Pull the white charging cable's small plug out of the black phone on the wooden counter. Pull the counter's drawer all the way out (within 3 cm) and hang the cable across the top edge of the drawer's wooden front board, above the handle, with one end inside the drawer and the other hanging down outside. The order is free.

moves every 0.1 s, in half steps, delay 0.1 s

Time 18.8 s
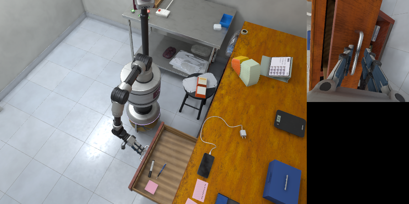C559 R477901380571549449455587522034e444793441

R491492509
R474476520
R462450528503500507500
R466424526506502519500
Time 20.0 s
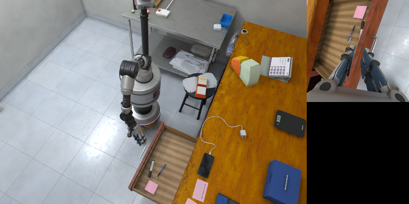C559 R485863386536581453418551526024e469740457

R610470497496484530500
R612472496493484529500
R611474499493486527500
R612472496490486526500
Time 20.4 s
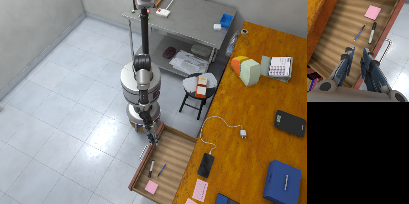C559 R508857385523585453407533515024e488735462

R610472497489488525500
R611470494486488524500
R612472496486490522500
R612470496483492521500
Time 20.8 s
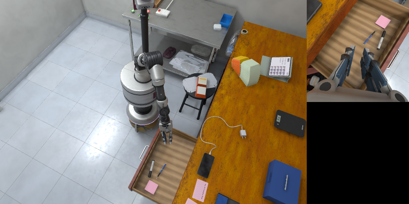C559 R531851384511584447401516504024e503734467

R609470495482496519500
R611468494481496517500
R612472496481498515500
R612472496480500513500
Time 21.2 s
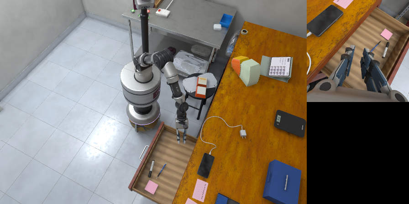C559 R554845383502577436400503501024e518738471

R613474493479504512500
R613480489477506508500
R612492481476510506500
R609508474477514503500
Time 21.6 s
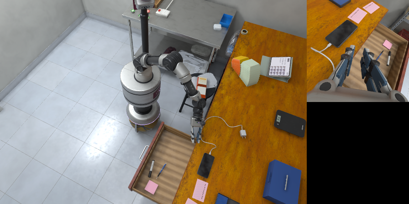C559 R578841381493566425400496506024e534749473

R603524465478516499500
R596536460476518495500
R577536461477516493500
R557530470481514491500
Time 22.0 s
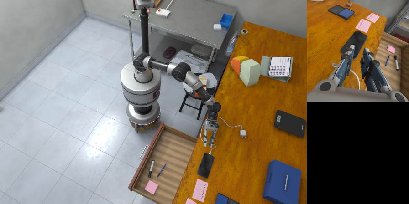C559 R597847374484554418402500519024e549776471

R535518480487508490500
R515508489493502494500
R504500494497500497500
R499500498
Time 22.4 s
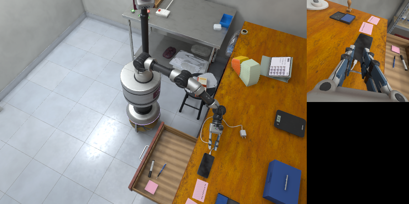C559 R602849371482550415403505523024e552787470

hold
R499502498
R499520494
R500542489
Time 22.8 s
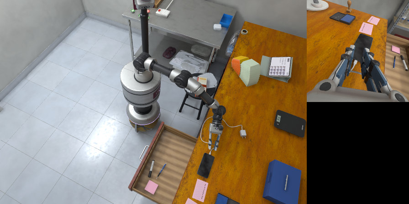C559 R602850371483550415403505523024e552788470

R498554486
R497552484
R496538482
R497524479
